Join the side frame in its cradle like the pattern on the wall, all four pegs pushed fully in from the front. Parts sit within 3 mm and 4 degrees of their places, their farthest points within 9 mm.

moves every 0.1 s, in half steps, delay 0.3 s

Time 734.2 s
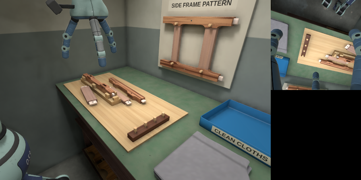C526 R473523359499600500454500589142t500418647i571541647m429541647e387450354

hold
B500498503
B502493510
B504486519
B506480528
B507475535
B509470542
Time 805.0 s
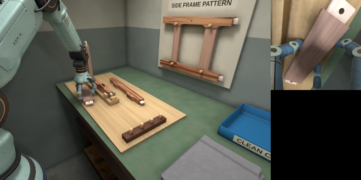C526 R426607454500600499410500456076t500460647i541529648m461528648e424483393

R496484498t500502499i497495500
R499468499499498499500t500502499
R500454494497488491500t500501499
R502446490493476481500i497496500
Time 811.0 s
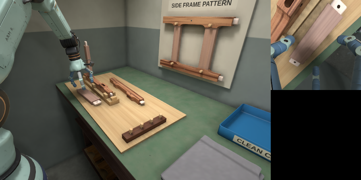C526 R425591455513599497434506425098t500443647i550529647m451528647e419476387

R498526504503506506500
R500526500
R500524500
hold
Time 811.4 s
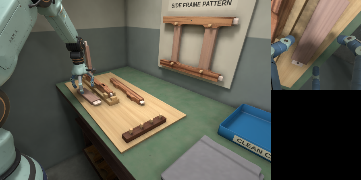C526 R424596457502600499426500433098t500443647i550529647m451528647e422479390

R500504500
hold
hold
R499508499
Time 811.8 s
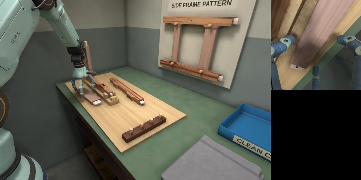C526 R424601457501600499425500434098t500443647i550529647m451528647e422481392

R500518497499498501500
R500526497
R500526500
R500522500
R500516500
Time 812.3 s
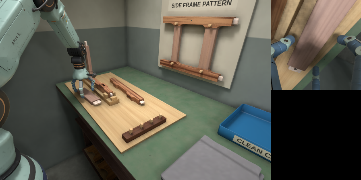C526 R423603457500600499425499433098t500443647i550529647m451528647e422482392

hold
R500502500
hold
hold
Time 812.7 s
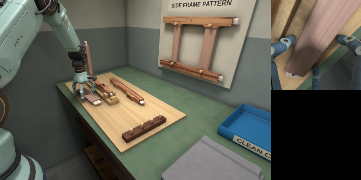C526 R424608457500600499425499433098t500443647i550529647m451528647e423485395

Rt500512500i491495500m508495500
Rt500519500i486492500m513493500
Rt500517500m512493500
Rt500519498i489493500m511494500
Rt500521497i489492500m511492500
Rt500523495i489492499m510492500
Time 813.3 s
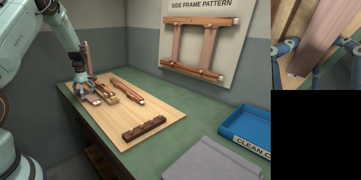C526 R424608457500600499425499433082t500452647i543525647m457525647e423485395

Rt500524494
Ri491490499m509490499
Rt500523494
Rm508489499
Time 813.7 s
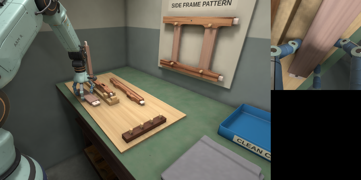C526 R424608457500600499425499433076t500459648i539526648m460527648e423485395

R499502499
hold
Rt500502499i502496499m502494499
R497502497
R496504496m501494499
R496504496t500502499i502497499m502495499
Rt500502499m503495499
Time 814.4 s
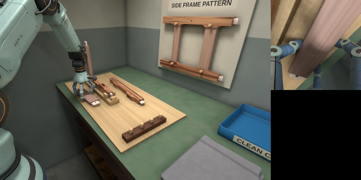C526 R423608457500600499425499433076t500460648i540528648m459528648e423485395

R497502497t500501500m503496500
Rt500501500m504496500
R499502499t500501499
Rt500501499
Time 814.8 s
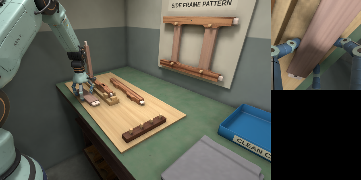C526 R423608456500600499426499433078t500455647i541525647m459526647e422485394

Rt500501500m504497500
Rt500501500m504497500
hold
Rt500501500m504496500
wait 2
Rm500499500
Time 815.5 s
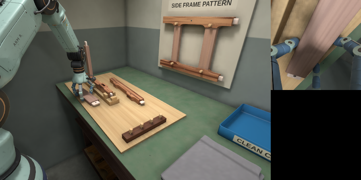C526 R422608456500600499426499433078t500452647i542524646m462523647e422485394

Rt500510498i488494498m511492497
Rt500520496i476487494m523485492
Rt500527493i468482489m532480487
Ri476484491m529480488
Rt500531492i481483493m525479489
R500498500i484482493m519479491
R500484500t500529493m518478491
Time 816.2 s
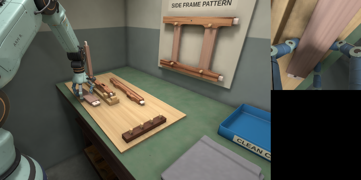C526 R422608456500600499425499433065t500454646i530521645m470522645e422485394

R500468500500498497500t500529492i484480492m518477490
R499452496499490490500m517476490
R499440490496482482500
R505434490494474470500i485480492m516476490
